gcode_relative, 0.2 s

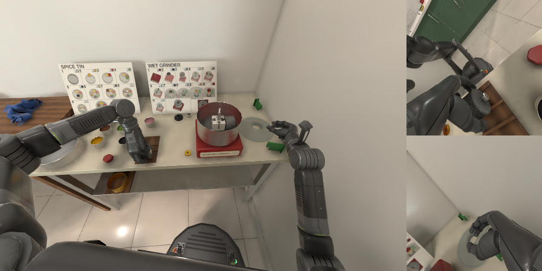R 554 -245 146, 72 58 -38, 62 -79 -4, 19, tips 15 30 124, 23 64 125, 6 64 125, -10 40 66, -21 39 59. L 416 335 48, 29 -12 -95, 94 21 26, 75, tips 15 -2 124, 24 -91 125, 6 -92 125, -10 -40 67, -21 -39 60. Base. Head 7 47. Camera 84 11 578, 66 8 -75, 12 -99 0

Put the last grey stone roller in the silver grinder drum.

T1 G91 G1 X0.0 Y0.0 Z0.0 A0.0 B0.0 C0.0 S19.9
T2 G91 G1 X0.2 Y-0.4 Z0.0
T2 M100 (thumb) 0.1 -1.6 0.0
T2 M100 (middle) 0.0 1.1 0.0
